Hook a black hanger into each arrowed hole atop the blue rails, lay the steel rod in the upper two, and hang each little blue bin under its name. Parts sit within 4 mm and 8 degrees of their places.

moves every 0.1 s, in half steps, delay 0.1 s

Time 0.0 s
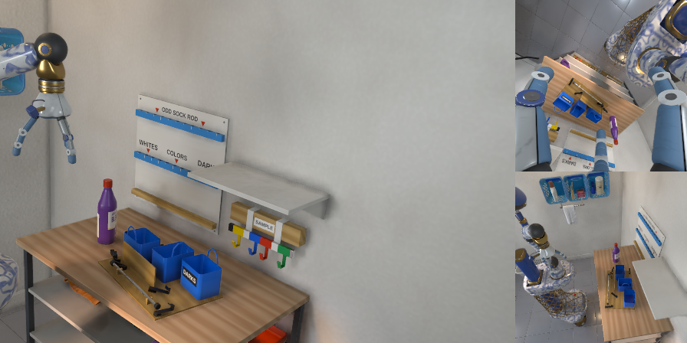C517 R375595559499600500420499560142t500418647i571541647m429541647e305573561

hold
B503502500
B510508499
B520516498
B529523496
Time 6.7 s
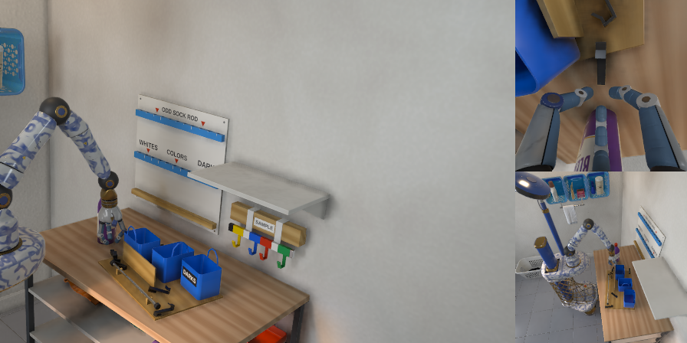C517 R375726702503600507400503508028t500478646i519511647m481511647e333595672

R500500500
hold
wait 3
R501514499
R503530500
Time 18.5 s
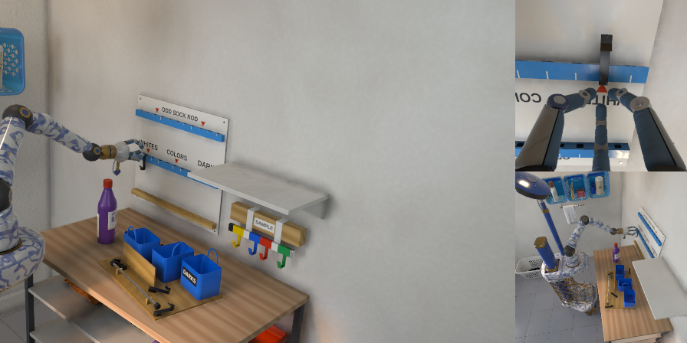C517 R382659789561516577434457562023t500482647i515513650m483510647e293608690

R526530446436492497500i502499498m500499500
R541550436435488498500i500498499m501499500
R547566428438482501500
R547574425441480501500
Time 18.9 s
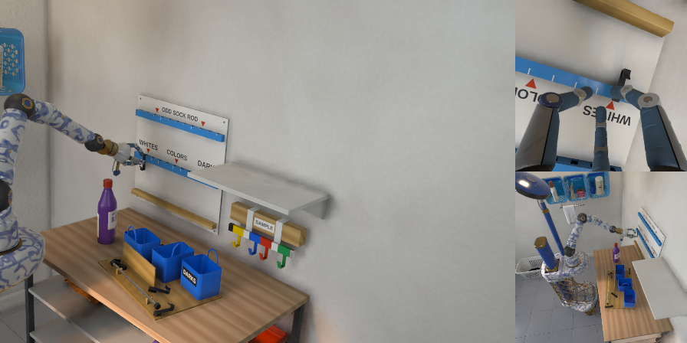C517 R386667775557547567429487570031t500477646i520513647m479511647e302596681

R547574425442478503500
R546578426442476505500e621500457
R547576425445476508500
R546582426447474511500
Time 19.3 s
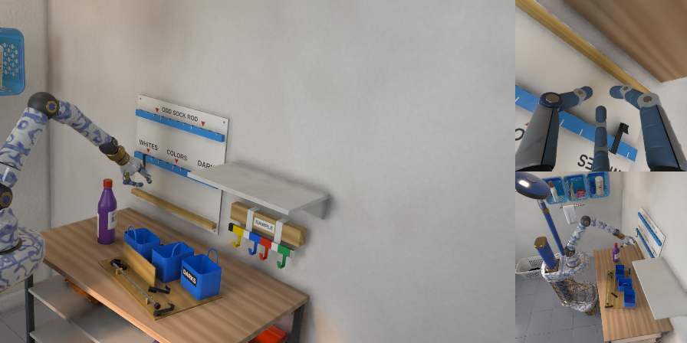C517 R395684759547574549419513557030t500477646i520512647m480511647e326593672

R546584429449470513500
R547586428450470514500
R546586429450470514500
R540580437453468517500
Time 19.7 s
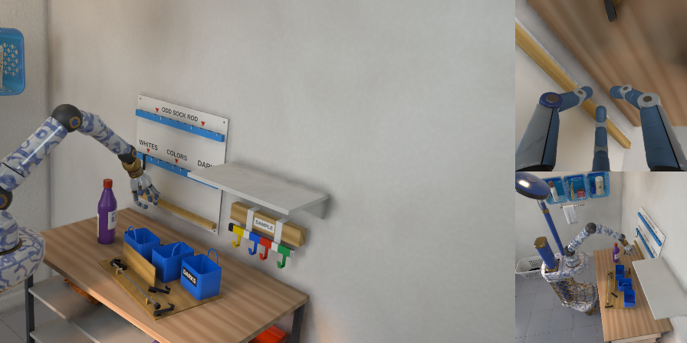C517 R404702742531592525408522531030t500477646i520512647m480511647e347601668

R535574447456468520500
R528564460461470520500
R519552471467474517500
R510534482477482513500
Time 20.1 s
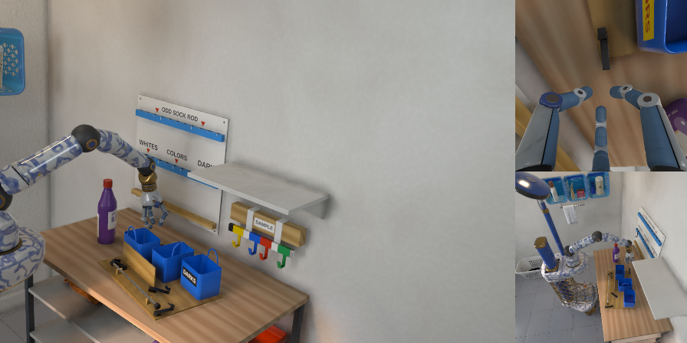C517 R411719730514599500401514502030t500477646i520512647m480511647e360618671

R506522489486488508500
R503510494
R501502499497498500500
hold
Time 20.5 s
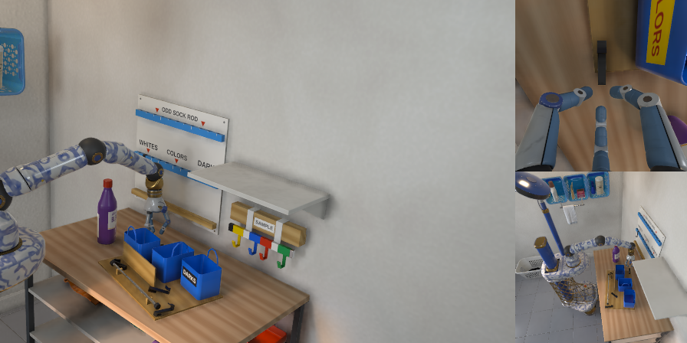C517 R413724727507599489401506491030t500477646i520512647m480511647e363628674

hold
hold
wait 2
R500516497497500497500
R500534494492500494500
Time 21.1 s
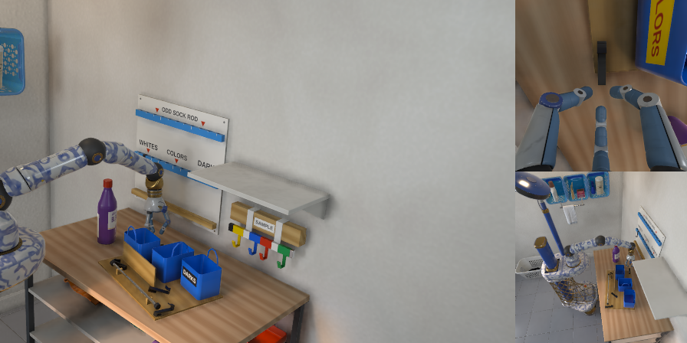C517 R413724727507599488401506490030t500477646i520512647m480511647e363628674

R500540494492500494500
R502536496494500497500
R502530496497500497500
R503524494
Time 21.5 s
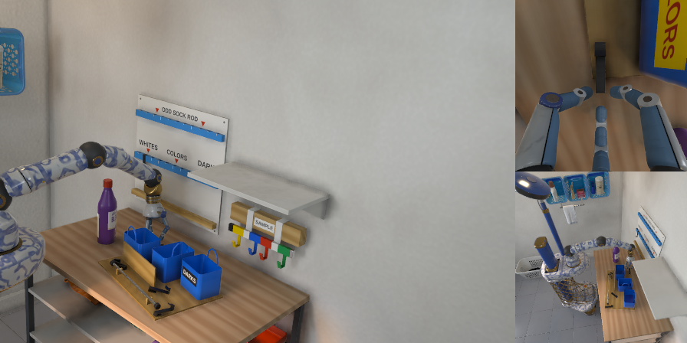C517 R413731725510598483401509490030t500477646i520512647m480511647e363633677

R503512497
hold
hold
hold
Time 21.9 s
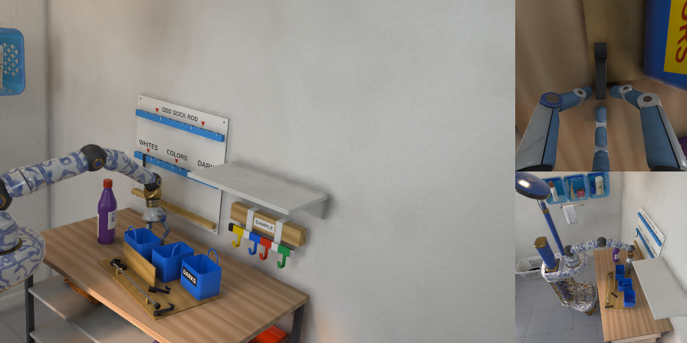C517 R413735725511598483401509490030t500477646i520512647m480511647e363635678

Rt500507501i496498501m504498501
hold
Rt500506500i496498501m505497500
Ri495497500m505498499
Ri495497499
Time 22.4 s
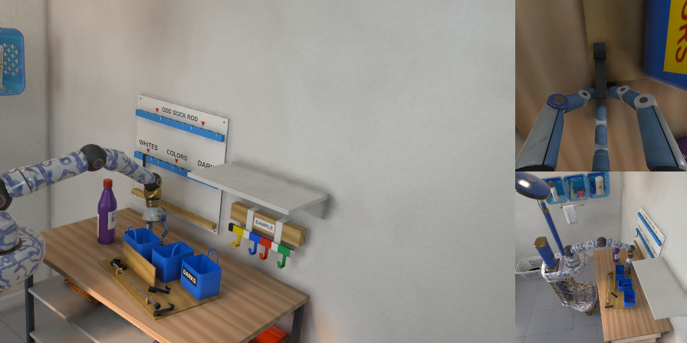C517 R413735725511598483401510490021t500483647i517510648m483509648e363635678

Ri494496499
Rt500501499i494496498
Rt500502499i494496498
Rt500504499i493495497
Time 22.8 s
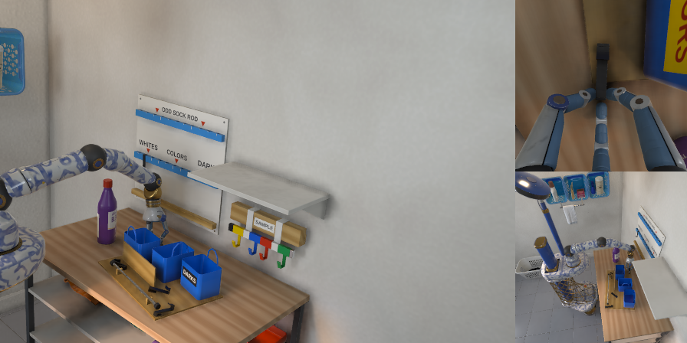C517 R413735725511598483401509490016t500483647i513508648m487508647e363635678

Rt500506498i493494496
Rt500507498i493493496
Rt500508497i494491495
R499496499
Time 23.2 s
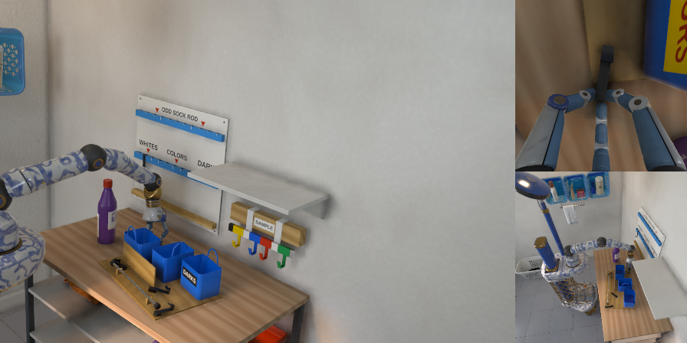C517 R413735725511598483401510490014t500484647i510508647m487508647e363635678

R499482501503502500500
R497464506504504499500
R492444515512510492500
R485430525520516486500
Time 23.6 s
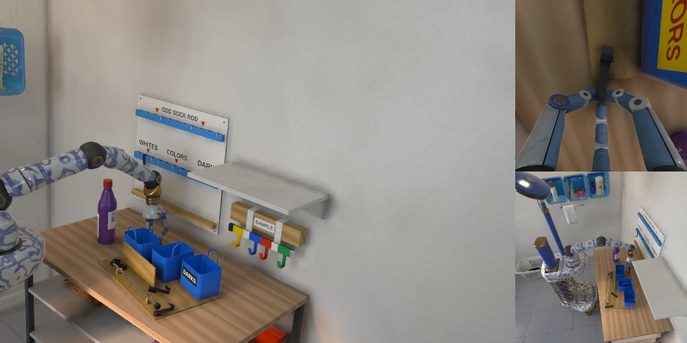C517 R413731725511598485401510492013t500484647i510508647m487508647e363632677

R481412535530522482500
R478400540534526481500
R475394546539526483500
R473392547540526484500
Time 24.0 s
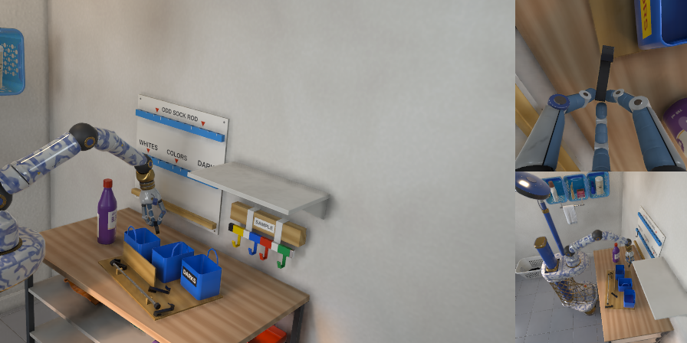C517 R410713733523597501403523510013t500484647i510508647m487508647e355613673

R476392545543528487500
R476392547546526487500
R476394547544524489500
R475394546546524490500
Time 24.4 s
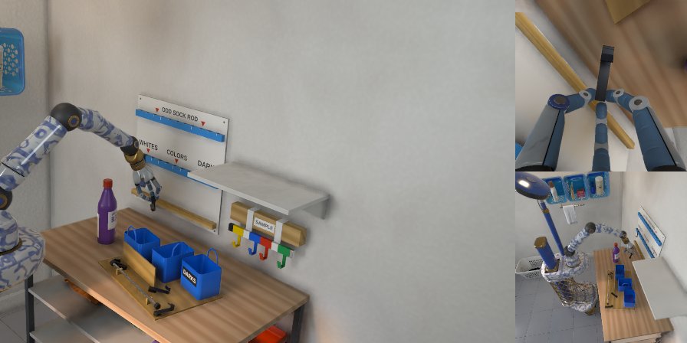C517 R405690744537590525411526537013t500484647i510508647m487508647e342597667

R477394546547524491500
R477392546547522494500
R476394547548518496500
R477394546548518496500
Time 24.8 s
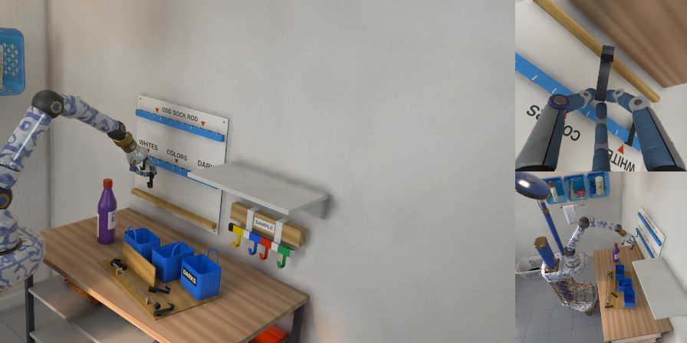C517 R401666755549574546421515560013t500484647i510508647m487508647e330588663

R477394546550516497500
R476396547551514499500
R477396546551514501500
R477396549552512503500
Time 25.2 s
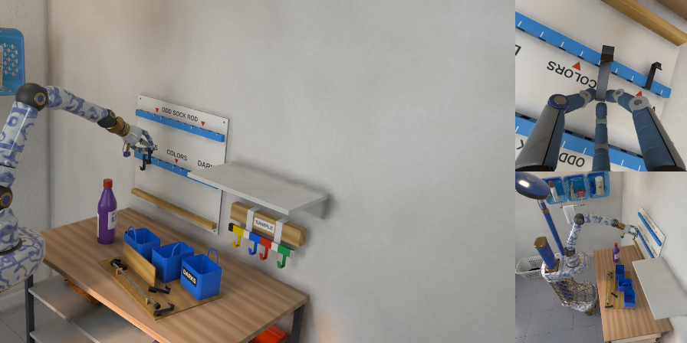C517 R396643765557553563430493571013t500484647i510508647m487508647e317584662

R479396547552510503500
R479398547551508501500
R482406542547504503500
R488422539540502501500
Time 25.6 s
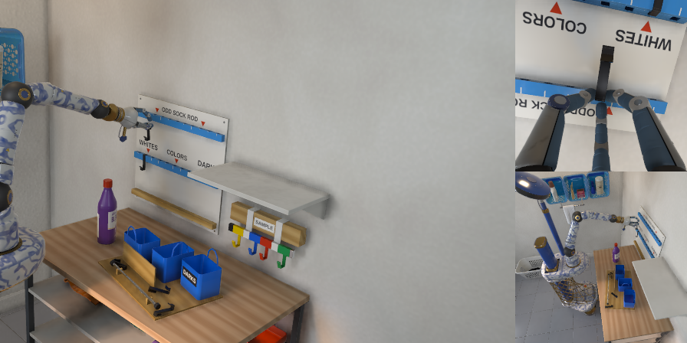C517 R392620776562528573436465568013t500484647i510508647m487508647e303585667

R507448540525502501500
R519472543514502500500
R524488535
R519496523
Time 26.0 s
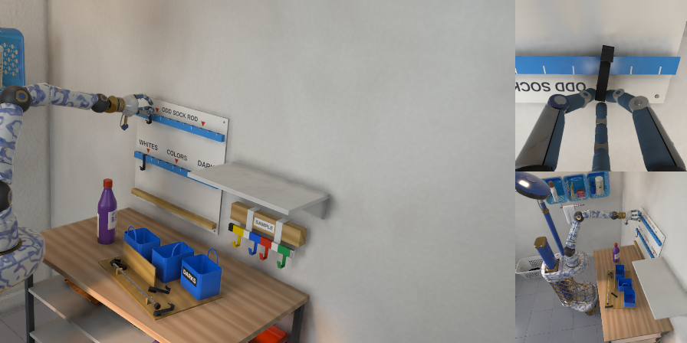C517 R392607785562514577437450560013t500484647i510508647m487508647e301590674

R510498510
hold
hold
R501500499
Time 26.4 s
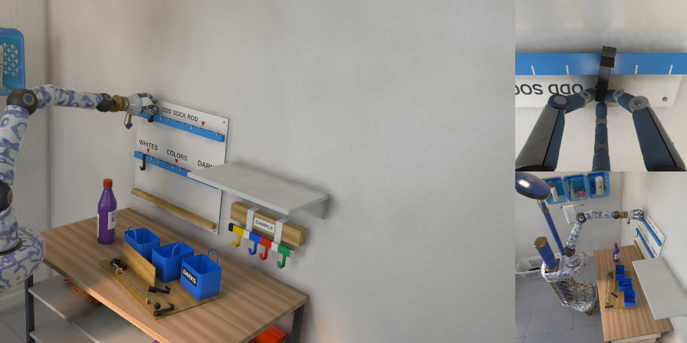C517 R395606788563513577437450560013t500484647i510508647m487508647e304592676

hold
hold
R500500500
hold
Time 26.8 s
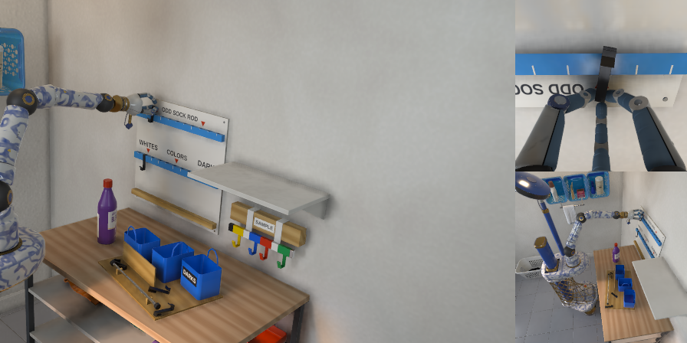C517 R395606788563513577437450560013t500484647i510508647m487508647e304592676

hold
R498504504490502487500
R497510508479504475500
R497516508484502480500
